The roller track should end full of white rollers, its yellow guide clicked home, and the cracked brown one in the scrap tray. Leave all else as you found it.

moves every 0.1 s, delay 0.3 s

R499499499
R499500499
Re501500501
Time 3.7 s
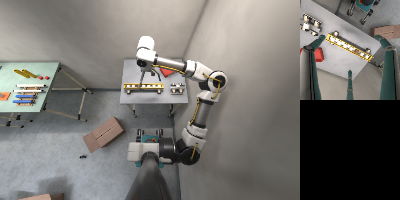C569 R495661355500600500400500502175t500404700i583548700m417548700e576605315

Re501497500
Re502494500
R498500498e502492500
Re502490500
R499501499e502489500
Re503488500
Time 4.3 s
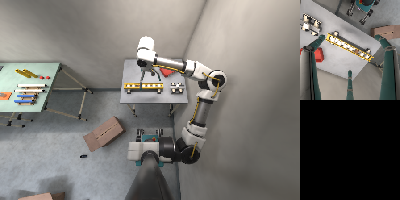C569 R495664358500600500400500502175t500404700i583548700m417548700e576606318

Re503487500
R499499499e503487500
Re502487500
Re502488500
R499499499e502489501
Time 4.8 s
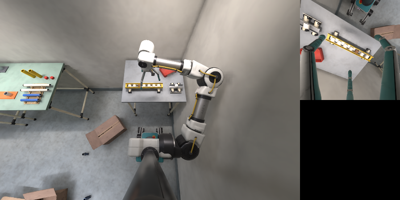C569 R495675365500600500400500502175t500404700i583548700m417548700e577611324

Re502491501
Re502492501
R499498499
R499498499
hold
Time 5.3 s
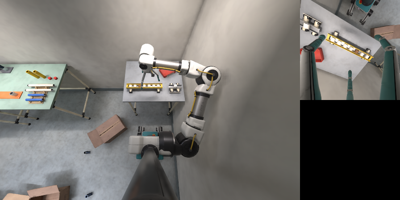C569 R496684369500600500400500502175t500404700i583548700m417548700e578614329

hold
hold
B500501502
B499506512
B496513527
B493521544
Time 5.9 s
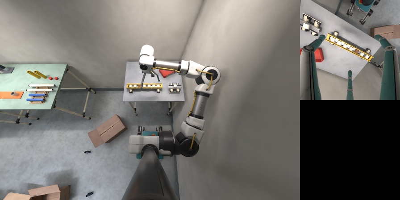C569 R496686370500600500400500502175t500404700i583548700m417548700e578615329

B491528558
B491532567
B490533569
B490531567
B491527560
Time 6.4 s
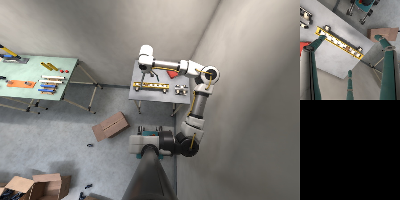C569 R493685370499600500400499502175t500404700i583548700m417548700e573614330

B493521548
B495514532
B498507516
B502506512
B507513523
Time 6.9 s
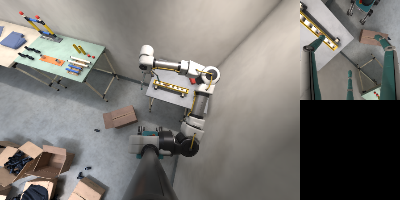C569 R497685369500600500400501502175t500404700i583548700m417548700e580614329

B511524541
B514533555
B516538565
B517540569
B517538567
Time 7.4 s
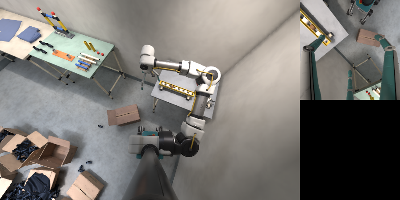C568 R494685370499600500400499502175t500404700i583548700m417548700e574615330

B515532560
B512524548
B507516532
B503507515
hold
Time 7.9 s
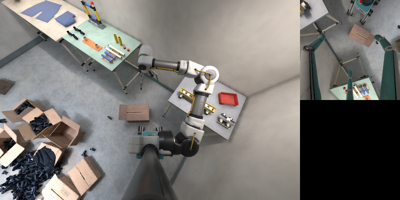C569 R495686369501600500400501502175t500404700i583548700m417548700e578614329

hold
hold
hold
hold
hold
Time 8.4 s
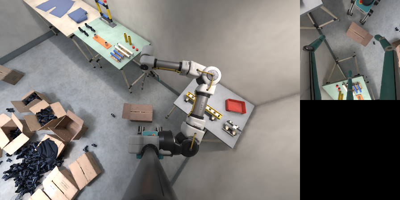C569 R497685370500600500400500502175t500404700i583548700m417548700e580615329

R506501496500498500500t500505500i495497500m505497500 B500499500
R519504493500496500500t500511500i491495500m509495500
R538507487500493500500t500512500i490494500m510494500
R551509483500491500500t500511500i491495500m510495500e548509482
R557511481500490500500t500511500i490495500m510495500
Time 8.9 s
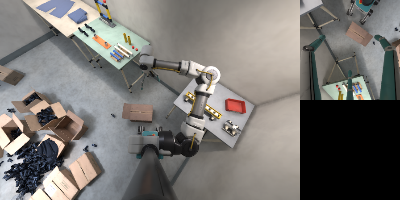C569 R496686369500600500400500502175t500405700i582547700m418547700e579615329

R560511480500489500500t500511500i491495500m509495500
R561512480500489499500t500511500i491494500m509494500
R561512480500488499500t500511500i491494500m509494500e553516466
R561512480500488499500t500511500i490494500m510494500e551516462
R560512480500488499500t500511500i490495500m510495500e549517459
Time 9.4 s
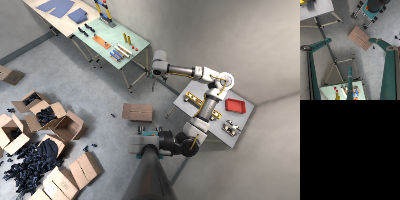C569 R517690363499600500401499489135t500426700i564537700m436537700e599619321

R561512479500489499500t500511500i490495500m510494500e547520456
R561512479499489499500t500511500i490494500m510494500e544522454
R561512480499489499500t500503500i497498500m502499500e541521451
R561512480500489499500t500512498i486492498m514492498
R561513480500488499500t500502500i498499500m502499500
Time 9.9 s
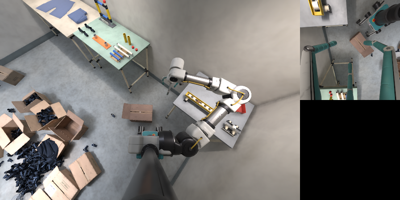C569 R544696355499600501404500471099t500445700i549528700m452528700e621626305

R561513479500488499500t500504500i496498500m504498500
R561513479500488499500t500498501i502501501m498501501
R561514480500489499500
R561514480500489499500
R561515480500489499500
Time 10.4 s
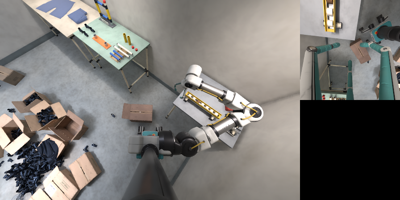C569 R571702347500600500411500455077t500455699i539523699m461523699e636636283

R561515480500489499500
R561516480500489499500
R560517480500488499500
R559519481500488499500
R555522482500489499500
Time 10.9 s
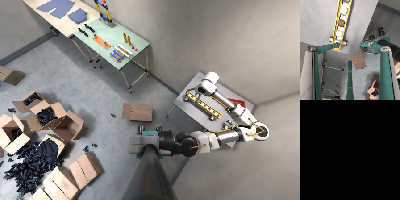C568 R598709339500600500420500440078t500454700i539523700m461522700e644646260

R549525484500490499500e499512467
R532526488500492499500e499510478
R516524493500494499500
R504515498
hold
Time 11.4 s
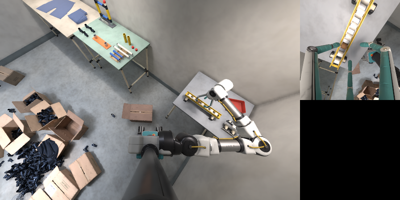C568 R623718331500600500431500428078t500454700i539523700m461522700e645652242

hold
hold
hold
hold
R498498499
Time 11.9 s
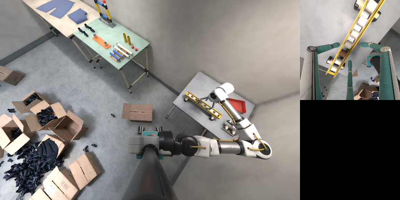C568 R628724330500600500435500424078t500454700i539523700m461522700e645652239

R497497499
hold
R497497499
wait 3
R500508497
R502516496
R502524495
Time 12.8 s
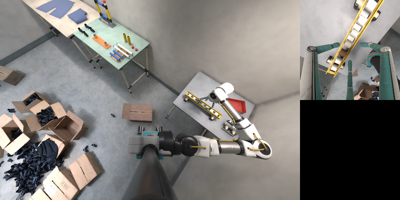C568 R627723330500600500435500424078t500454700i539523700m461522700e645652239

R501524497
R499520498
R499515499
R499507499
hold
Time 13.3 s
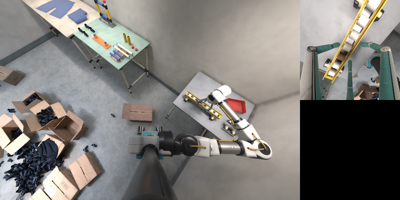C568 R628731329500600500435500424078t500454700i539523700m461522700e645653238

hold
Rt500503500i497499500m503499500
Rt500509500i493496500m507496500
Rt500512500i489494500m511494500
Rt500503499i497498499m503498499
Rt500511497i489494497m511494497
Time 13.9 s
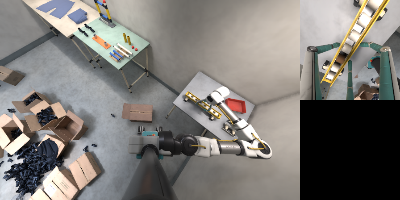C568 R628734329500600500435500424076t500455700i539522700m462522700e645653238

Rt500522494i477486492m523486492
Rt500530492i469482489m530482489
Rt500530492i478483492m522483492
Rt500537491i482480493m518480493
Rt500535492i486478494m515478493
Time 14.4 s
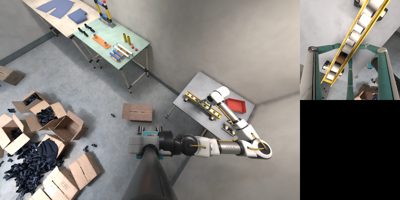C568 R628735329500600500435500424052t500460699i523516697m477516697e644653238

Ri487477494m515477493
Ri488476493m514476493
Rt500535492i489477493m512477493
R498494499t500535492i490477493m511477493
R498489499t500535492i491477494m510477494
R498485499i492477494m509477494
R499483499
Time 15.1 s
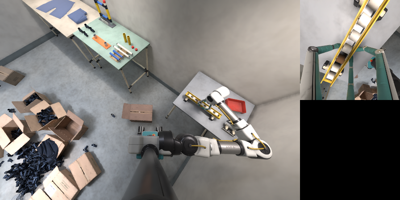C568 R628735328500600500435500424043t500459699i516514697m484514697e644653238

R499482499i493476494m508476493
R499481499
R499480499t500536491i494476494m507476493
R499481499
R499487499t500537491i495475494m506475494
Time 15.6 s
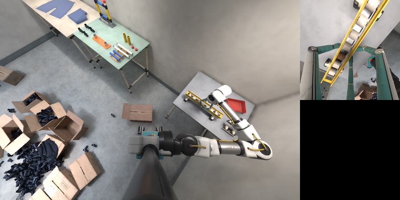C568 R628729328500600500435500424043t500459699i516514697m483514697e644652238

hold
R499497499
hold
hold
R505498507t500531493i500480497m501480497
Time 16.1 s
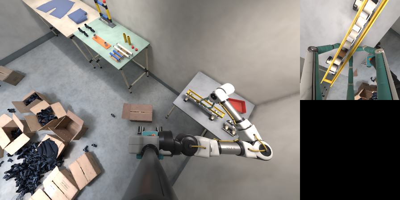C568 R628723329500600500435500424043t500459699i516513697m484513697e645652238

R513497516500501501500t500527494i504484498m497483498
R524497529499501501500t500524496i505487499m495486499
R532499538498500502500t500521497i506489500m494489500
R534509541498500502500i506490500m494489500
R532522538498500501500t500520497m494490500
R521539525498500501500t500519497i506491500
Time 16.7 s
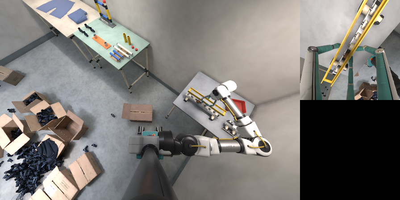C568 R633723335499600499434499425045t500459699i518514697m482514697e645651243

R510550512i507492500m493491500
R502551502t500518497
R500543499
R499530498t500519497i506491500
R498520499500500500500t500520497i506490500m495489500
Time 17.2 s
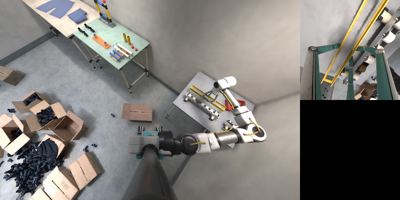C569 R643737347496600495435494425046t500459699i519515697m482515698e644651258

R498509499m495489499
R499503499
Rm494490500
hold
hold
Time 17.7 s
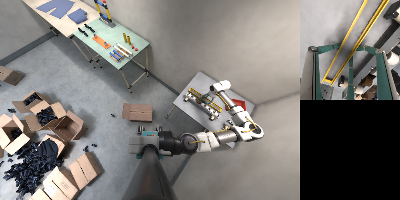C568 R644749347496600495435494424046t500459699i519515698m482515697e643653261

Rt500510499i502495500m498495500
Rt500499500i500499500m500500499
Ri501500500m499500500
Rt500498500i502500500m497500500
Rt500499500i503501500
Rt500498500i504501500m496501500
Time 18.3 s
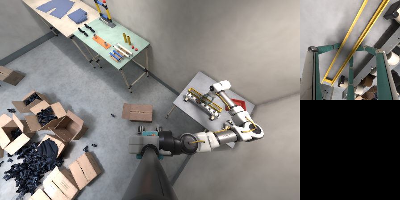C568 R644749348496600495435494424047t500458699i518516698m482516698e644653261

Rt500492500i514505501m485506501
Rt500492500i517506501m481507501
Rt500496500i513505501m486505501
Rt500501500i506502501m494501501
Rt500503500i503500501
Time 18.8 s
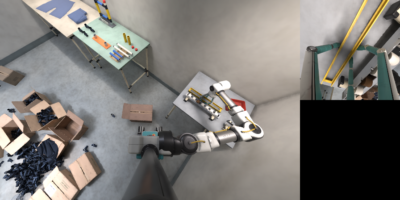C568 R644749347496600495435494425060t500453699i525518698m475518698e643653261

Rt500504500
Rt500504500
Rt500503500
hold
hold
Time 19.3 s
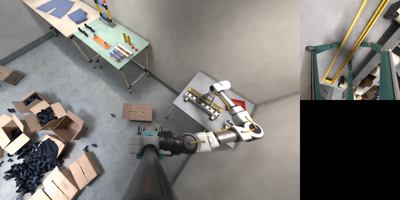C568 R644749347496600495435494425080t500452699i539523700m461523699e643653261

R499488499
R499476499500501500500t500503500i497499500m502498500
R498459499500506498500t500508500i493496500m507496500
R497447498500511496500t500512500i489494500m510494500
R492439497500516495500t500512500i489494500m510494500
R484440494499519494500t500506500i495497500m505497500
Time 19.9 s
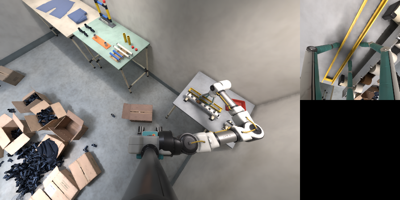C569 R644746347496600495435494425077t500455699i539522700m461522699e643652260

R467454489499521494500t500511498i486492497m514492497
R452472483499521493500t500502500i498499500m502499500
R444492480499520494500t500504499i495497499m505498499
R446506480499519494500t500517495i479488493m520488493
R462516486499516496500t500500501i501501501m499500501
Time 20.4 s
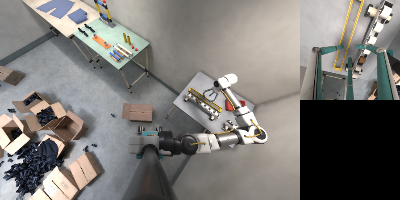C568 R639723346502600496419499442043t500472699i524514699m476514699e644650257

R478519493499511497500
R492514497499506499500
hold
Ri501500500
hold
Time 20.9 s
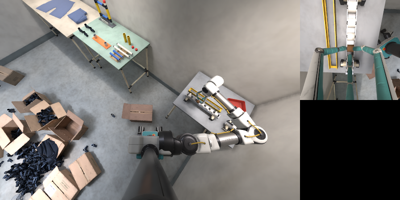C568 R621725339510599493407507465033t500476699i519511699m481511699e644651257

hold
hold
R499505499
R499510499500501500500
R499513499
R499512499
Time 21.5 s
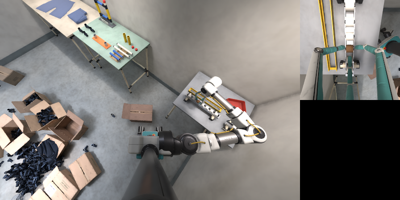C568 R621727339509599492406506467040t500474700i523513700m477513700e644651258

R499510499
R499509499
R497505501
R496502502
hold
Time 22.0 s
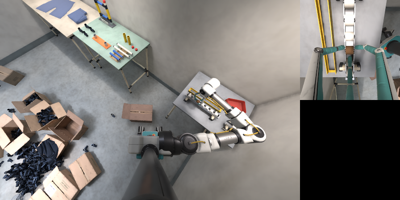C568 R621733339509599492406506467040t500474700i523513700m477513700e644652258

R497499501m497502501
Rm495503501
Rt500505500i495497500m502499501
hold
Rt500505500i495497500m503499501
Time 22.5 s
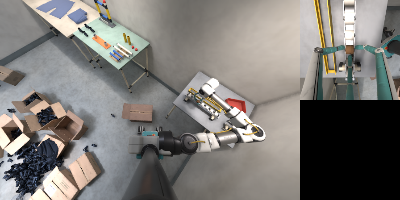C568 R620734340509599492406506467037t500474700i523513700m481511699e644652259

Rt500506500i499500500m503498501
Rt500502499i497498499m501499499
Rt500506498i492495497m506497498
Rt500507497i489493496m508496496
Rt500505499i493495498m504498499
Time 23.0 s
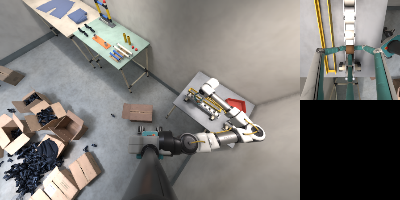C568 R620734340509599492406506467029t500478700i519512700m484509700e644652259

hold
Rt500506499m503498499
Rt500507498i492495497m505497498
Ri491494497
Rt500508498i490494497m505497498
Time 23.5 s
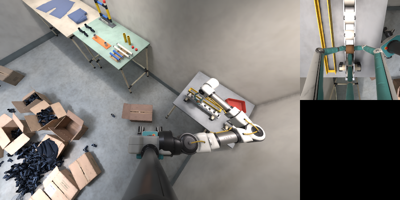C568 R620734340509599492406506467027t500478700i519511700m487508699e644652259

Rt500505499i493495498m502499499
R498497499t500507498i492495497m504498499
R498493499i491494497m505497499
R498486499i492495497m504498499
R499479499t500505499i493495498m503498499
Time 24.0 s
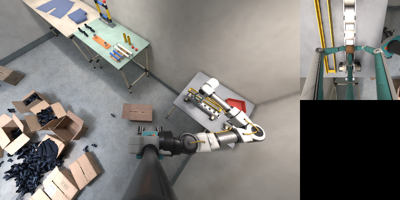C568 R620734340509599492406506467027t500478699i518511700m487508698e644652259

R502471499i495495498
R509462498500500499500
R522460497501500498500
R538467495
R552479494501500498500
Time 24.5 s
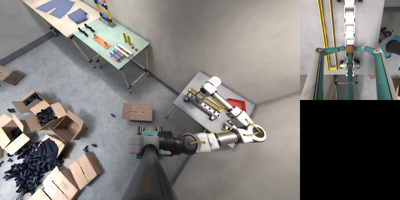C568 R620726339509599492406506467025t500479699i517511699m487507698e644651258

R560488494501500498500
R562495493501500497500
R563497493501500497500
R562498493501500496500
R563498494
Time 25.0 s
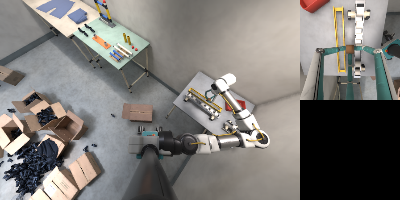C568 R640716338511599494406509467025t500479699i517511699m487507698e645650252

R562499493501500496500
R562498493502500497500
R562499493502500497500
R562498493502500497500
R562498494502500496500i494495498m505498498
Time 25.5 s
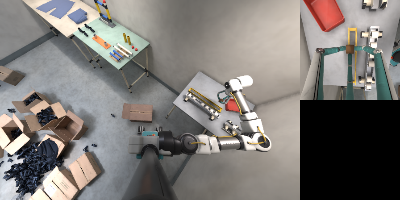C568 R668716336515599495406513468025t500479699i517511699m487507698e645650248

R562498494t500506498i493495498m506498498
R562500493501500496500t500507498i492494498m506497498
R561503493501500496500
R556510494502499496500t500506499
R548521494502499496500
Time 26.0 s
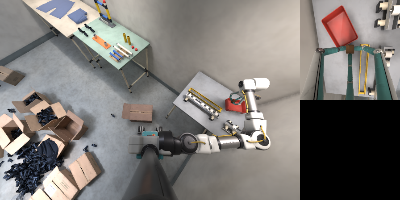C568 R696716334518598497407516468025t500479699i517512699m488508698e644650250

R533527495e498503519
R517527497501500497500e499503513
R505519498e500501507
Rt500505499i493495498m505498499
Rt500504499i494495498m503499499
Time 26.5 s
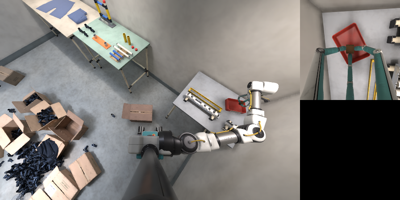C568 R717724332522598498408520467025t500479699i517512699m487508698e643652259

hold
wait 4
R497498498
hold
hold
hold
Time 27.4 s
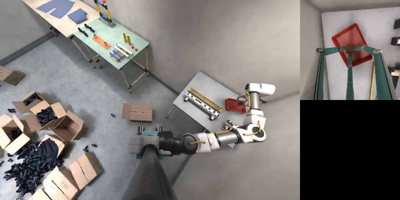C568 R718727331523597499408522468025t500479699i517512700m487508698e643651259

hold
R497506498
R496514498
R496526498
R497532498
R497532499
